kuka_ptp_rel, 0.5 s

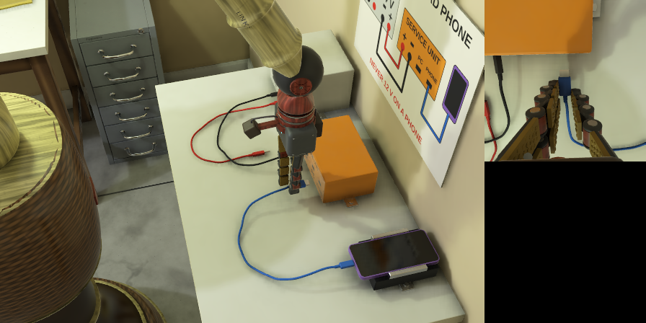R joints 17 28 30 91 1 31 -11, 578 -161 57, 0 0 -100, -11 -99 0, 15. Torso joints 260. Camera 263 -816 921, 21 64 -74, 94 -35 -3

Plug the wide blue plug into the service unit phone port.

PTP_REL {A1 -0.12, A2 1.49, A3 -0.33, A4 -1.66, A5 -0.03, A6 0.46, A7 0.68}
GRIP(0.0)
